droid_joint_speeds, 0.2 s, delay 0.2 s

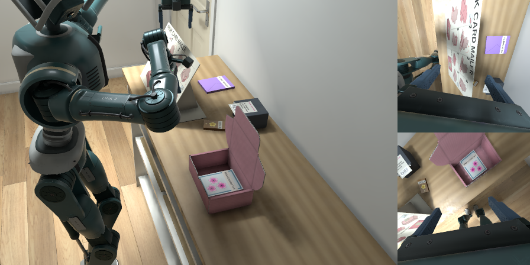R joints 101 31 -82 123 -90 100 -76, 378 -83 293, 26 -5 -96, -22 -98 -1, 110. L joints 126 69 -106 99 -75 105 -58, 416 383 345, 0 0 -100, 100 3 0, 105. Torso joints 486. Base. Camera 302 -1130 989, 12 78 -62, 99 -12 4

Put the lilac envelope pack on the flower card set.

[0.00, 0.00, 0.00, 0.00, 0.00, 0.00, 0.00, 0.00, 0.00, 0.00, 0.00, 0.00, 0.00, 0.00, 0.00, 0.05, 0.000, 0.004, 0.103, -0.19]
